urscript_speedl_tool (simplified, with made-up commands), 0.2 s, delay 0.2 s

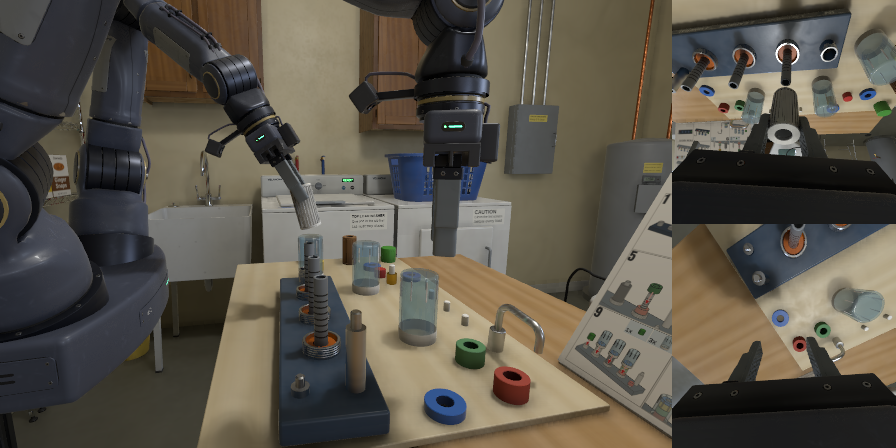R 112 77 359, 0 100 0, 23 0 97, 57. L -59 53 612, 52 85 -3, 5 0 100, 36. Base. Camera 280, 0 17 99, 100 0 0

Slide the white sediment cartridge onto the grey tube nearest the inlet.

right: speedl(in_tool([0.000, 0.000, 0.000, 0.00, 0.00, 0.00]), a=5)
right: rq_move(123)
left: speedl(in_tool([0.065, -0.002, 0.055, 0.00, 0.00, 0.00]), a=5)
left: rq_move(194)
set_base([0.000, 0.000, 0.00])
